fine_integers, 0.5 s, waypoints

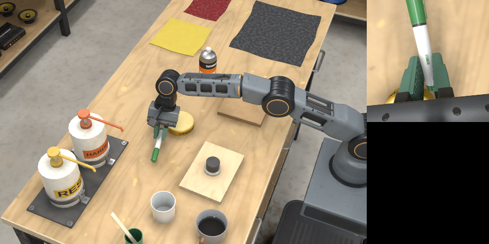R 679 202 51, 3 34 -94, 97 22 11, 16. Camera 184 1135 1266, 27 -62 -74, -92 -40 0
67877,20166,5143,-18085,-23001,-4292,1551

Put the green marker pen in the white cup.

63926,27817,14871,-14049,-30349,-3523,0
